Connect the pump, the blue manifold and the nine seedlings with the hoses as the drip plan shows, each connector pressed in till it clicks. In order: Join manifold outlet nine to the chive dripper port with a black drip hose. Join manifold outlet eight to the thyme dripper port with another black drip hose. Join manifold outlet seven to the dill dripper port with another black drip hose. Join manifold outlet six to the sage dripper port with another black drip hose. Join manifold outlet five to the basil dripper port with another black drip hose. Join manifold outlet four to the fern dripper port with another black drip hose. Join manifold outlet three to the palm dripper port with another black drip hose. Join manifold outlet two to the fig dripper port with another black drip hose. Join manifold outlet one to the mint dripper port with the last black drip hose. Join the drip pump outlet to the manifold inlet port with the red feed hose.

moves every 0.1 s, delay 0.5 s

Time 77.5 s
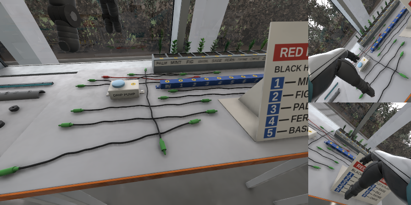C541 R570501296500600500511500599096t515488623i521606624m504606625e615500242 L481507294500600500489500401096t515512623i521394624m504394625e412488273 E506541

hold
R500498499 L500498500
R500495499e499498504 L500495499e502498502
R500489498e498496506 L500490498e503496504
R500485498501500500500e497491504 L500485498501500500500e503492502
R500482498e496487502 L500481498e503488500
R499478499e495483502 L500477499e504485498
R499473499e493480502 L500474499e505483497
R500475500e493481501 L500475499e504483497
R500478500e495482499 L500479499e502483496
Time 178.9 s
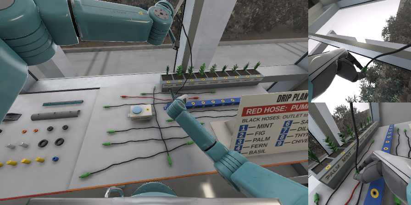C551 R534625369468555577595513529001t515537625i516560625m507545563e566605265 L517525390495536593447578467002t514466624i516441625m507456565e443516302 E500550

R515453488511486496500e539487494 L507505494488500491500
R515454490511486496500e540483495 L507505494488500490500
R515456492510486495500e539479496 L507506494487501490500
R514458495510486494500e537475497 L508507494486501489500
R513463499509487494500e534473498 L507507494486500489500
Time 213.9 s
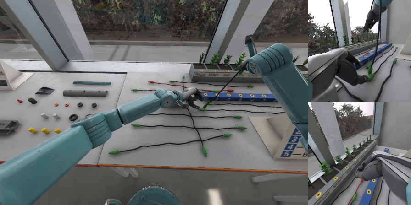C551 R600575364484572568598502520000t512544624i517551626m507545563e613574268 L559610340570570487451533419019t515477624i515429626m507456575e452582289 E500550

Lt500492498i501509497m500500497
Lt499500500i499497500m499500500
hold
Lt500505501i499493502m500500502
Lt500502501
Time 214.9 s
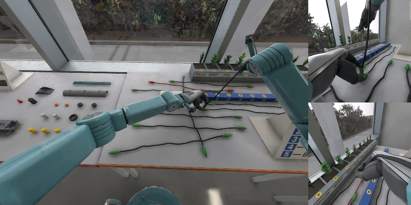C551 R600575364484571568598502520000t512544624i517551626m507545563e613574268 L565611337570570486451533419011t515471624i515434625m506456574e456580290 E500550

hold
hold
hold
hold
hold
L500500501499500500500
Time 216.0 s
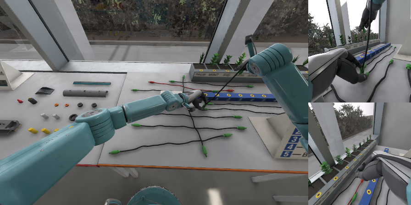C551 R600575364484572568598502520000t512544624i517551626m507545563e613574268 L564612338570570486451533419012t515472625i515434626m506456574e456578291 E500550

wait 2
Lt500495500i500504500
Lt500494500i500505500
Li501506500
Lt500494500i501506500
Lt500495500i501506500
Lt500495500i501506500
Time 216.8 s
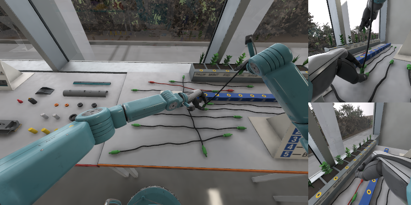C551 R600575364484571568598502520000t512544624i517551626m507545563e613574268 L564612338570570486451532419012t515472625i515434626m506456574e456577291 E500550

Lt500497499i500504499
Lt500492497i501509497m500500498
Lt501486495i502514494m500500497
Lt501485494i502514494m500500497
Lt501488495i502512495m500500497
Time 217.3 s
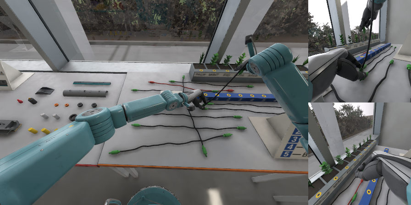C551 R600575364484571568598502520000t512544624i517551626m507545563e613574268 L565612338570570486451532419001t516465625i516441626m506456574e456577291 E500550

Lt499505502i499495502m500501500
Lt500501502i500499502m500500503
Lt500500501i500501501
Lt500496500
Lt500495498i501506498
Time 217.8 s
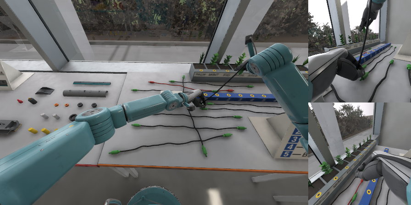C551 R600575364484571568598502520000t512544624i517551626m507545563e613574268 L564612338570570486451532419000t516458623i517448624m506456571e456577291 E500550

Lt501490497i502510496m500500497
Lt500496499i500505499
Li500504499m500500497
Lm500500497
Lm500500497
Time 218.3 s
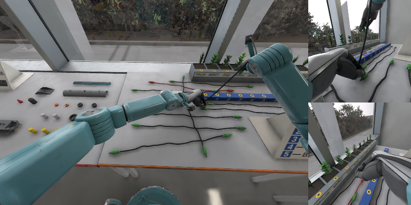C551 R600575364484571568598502520000t512544624i517551626m507545563e613574268 L564612338570570486451532419000t515459624i516447626m506456574e456577291 E500550

hold
Li501504499
hold
hold
hold
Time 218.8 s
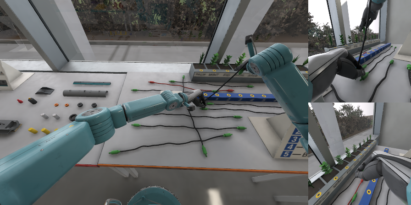C551 R600575364484571568598502520000t512544624i517551626m507545563e613574268 L564612338570570486451532419000t515459624i516448626m507456570e456577291 E500550

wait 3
Lt500496498
hold
hold
Lt500496499
Li500503499
Lt500496499
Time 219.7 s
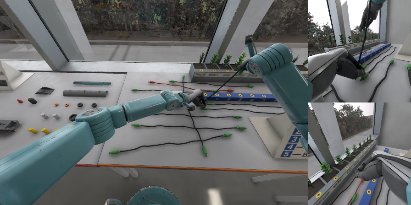C551 R600575364484571568598502520000t512544624i517551626m507545563e613574268 L564612338570570486451532419000t515459624i517448626m507456568e456577291 E500550

Li501503499
hold
hold
Lt500497499
Li500503499
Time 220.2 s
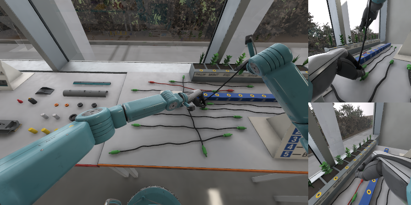C551 R600575364484571568598502520000t512544624i517551626m507545563e613574268 L564612338570570486451532419000t515459624i517448626m507456568e456577291 E500550

Lt500499499i500501500m500500501
Lt500507500i499493501m500500503
Lt500516500i498484500m500500505
Lt500518500i498479500m500500505
L499500500t499517500i499486499
Lt499509500
Lt500502500
Lt500499500
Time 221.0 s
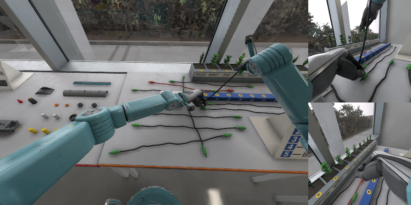C551 R600575364484571568598502520000t512544624i517551626m507545563e613574268 L564612338570570486451532419000t515461624i517445627m507456570e456577291 E500550

Lt500498500i499501499
L500499500e499494504
L495498501e494493506
L486498503e486497505
L480498504e480500504
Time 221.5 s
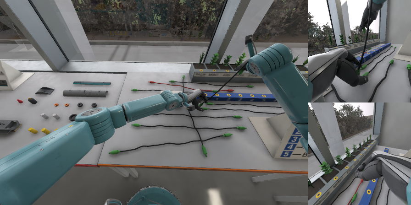C551 R600575364484571568598502520000t512544624i517551626m507545563e613574268 L564612338570570486451532419021t515479624i516429626m507456574e456577291 E500550

L478497504t500499500e478499504
L479497504e479498504
L480497504e480497504
L485498503e486497503
L493499501e493498501
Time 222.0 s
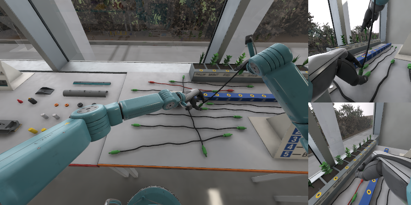C551 R600575364484571568598502520000t512544624i517551626m507545563e613574268 L561611339570570486452532419019t515477624i515430625m507456574e453575293 E500550

Le498499501
hold
hold
hold
hold
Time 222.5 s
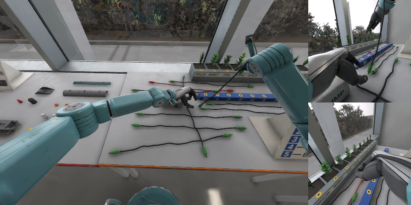C551 R600575364484571568598502520000t512544624i517551626m507545563e613574268 L551610341570570486452532419018t515477624i515430625m507456574e443575295 E500550

hold
hold
hold
hold
hold
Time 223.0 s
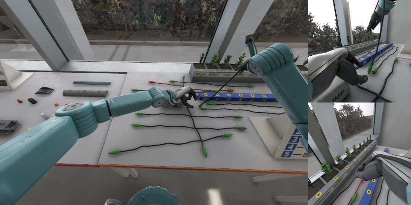C551 R600575364484571568598502520000t512544624i517551626m507545563e613574268 L551609341570570486451532419018t515477624i515430625m507456574e442574295 E500550

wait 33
L507501500498500506500
L514502500497499511500
L518502499497498514500
L517502498497497513500e527483503
L515501497499498508500e522486502
L512500496500499504500
L507501497
L503499499500500500500
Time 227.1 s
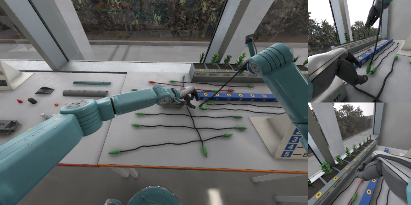C551 R600575364484572568598502520000t512544624i517551626m507545563e613574268 L554610340562577484449524417018t515477624i515430625m507456574e446572296 E500550

hold
L500500500
hold
hold
hold
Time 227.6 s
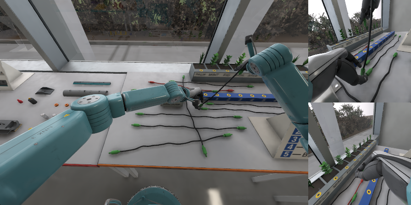C551 R600575364484572568598502520000t512544624i517551626m507545563e613574268 L560611339554583484449517416018t515477624i515430625m507456574e456568296 E500550

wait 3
Lt500499500i500502500
Lt500496500i500504500
hold
Li500504500
Lt500497500i500504500
Lt500497500i500504500
Li501504500
Lt500497500i501504500
Lt500497500i501504500
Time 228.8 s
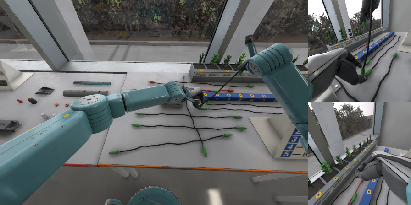C551 R600575364484571568598502520000t512544624i517551626m507545563e613574268 L560611339554582484449518416014t515474624i515433625m507456574e456568296 E500550

Lt500497500i500504500
Lt500497500i500504500
Lt500497500i500504500
Lt500499500i500502500
Lt500496499i501506498m500500499
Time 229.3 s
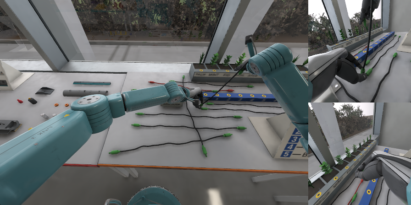C551 R600575364484571568598502520000t512544624i517551626m507545563e613574268 L560611339554582484449518416008t515470624i516438625m507456574e456568296 E500550

Lt500492497i501509496m500500497
hold
Lt501490497i502509497m500500497
Lm500500497
Lm500500497
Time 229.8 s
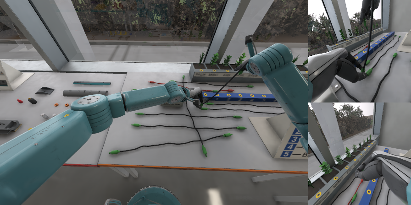C551 R600575364484571568598502520000t512544624i517551626m507545563e613574268 L560611339555582484449518416004t515468624i516442626m507456574e456568296 E500550

Lm500500497
hold
Lm500500497
hold
hold
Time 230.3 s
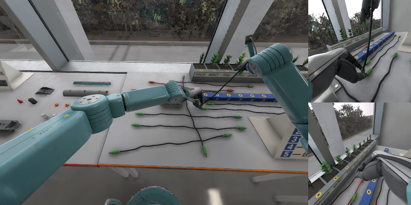C551 R600575364484571568598502520000t512544624i517551626m507545563e613574268 L560611339554582484449518416002t515467624i516443625m507456570e456568296 E500550

Lm500500497
hold
L500499500
Rt505517492i503482491m500500502 L498489500
Rt504499498i500500497m500499506 L495477500
Rt503483500i498517500m500497508 L492468500501499500500
R499500500t502480501i498518500m500499509 L492465500501499501500e486480510
Ri498516501m500498505 L492464501502500501500e487472511
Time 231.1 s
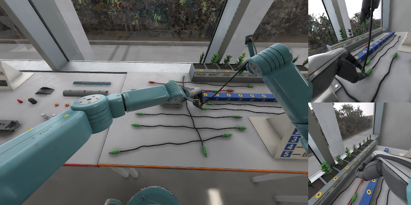C551 R600575364484571568598502520000t512544624i517551626m507545563e613574268 L560611339554582484449518416002t515467624i517443625m507456564e456568296 E500550

R499501500m500500503 L492465501502500501500e488472509
R498501499t500497500i500502500m499501502 L490464501502499501500e490477507
R497501498 L490465500502498502500e490480505
R496501499500499500500 L490465501503498502500e491479504
R495502499 L490465502504498502500e491478504
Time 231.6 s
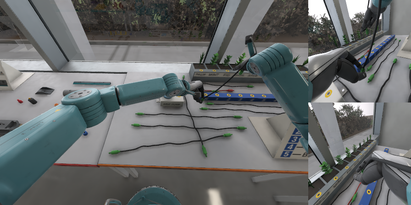C551 R600575364484571568598502520006t515532624i516563625m507543571e613574268 L558599339554583486450518416002t515467624i517443625m507456563e451562299 E500550

R492503498 L488468503507496504500
R490503497500499500500 L486472503509495505500
R488503497 L486473505510494506500
R486504497500499500500 L488476505511494506500
R490504499 L493484504508495504500t502491498m500499499
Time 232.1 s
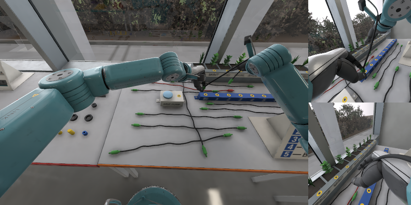C551 R599575363484571568598502520018t515524624i516570625m506543575e613574268 L553580340552585491451521415002t515467624i517443625m507456563e445550303 E500550

L497494502
hold
hold
hold
hold
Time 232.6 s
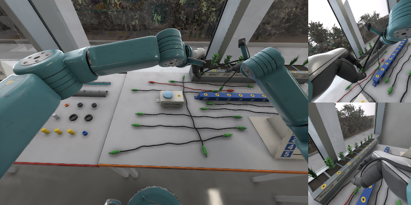C551 R593577362483571568598502522018t515524624i516570625m506544575e611576269 L546565342545589510457531415002t515467624i517443625m507456563e442539304 E500550

hold
L501501500
hold
hold
hold
